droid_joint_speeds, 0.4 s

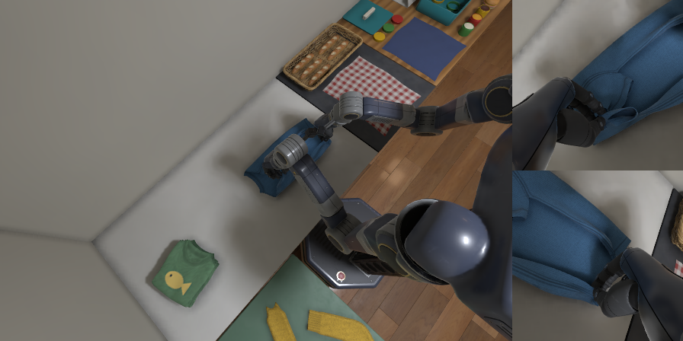R joints 30 22 -67 99 11 -98 47, 392 -71 39, -40 5 -92, 91 -11 -40, 0, tips 12 49 119, 17 58 125, 4 57 125, -12 51 122, -28 53 109. L joints -14 15 6 103 -3 -105 3, 414 148 81, -40 2 -92, -91 5 40, 0, tips 16 -47 120, 22 -59 126, 3 -54 124, -13 -50 122, -28 -52 109. Torso joints 652. Base. Camera 247 420 930, 27 -23 -94, -72 -69 -4

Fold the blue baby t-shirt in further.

[-0.17, 0.21, 0.19, -0.28, 0.34, -0.05, -0.05, 1.00, 0.000, 0.000, 0.000, 0.000, 0.000, 0.000, 0.000, 0.000, 0.000, 0.000, 0.000, 0.000, 0.000, 0.000, 0.000, 0.04, 0.31, 0.00, -0.51, -0.01, -0.04, -0.07, 1.00, 0.000, 0.000, 0.000, 0.000, 0.000, 0.000, 0.000, 0.000, 0.000, 0.000, 0.000, 0.000, 0.000, 0.000, 0.000, 0.000, 0.000, 0.000, 0.000]
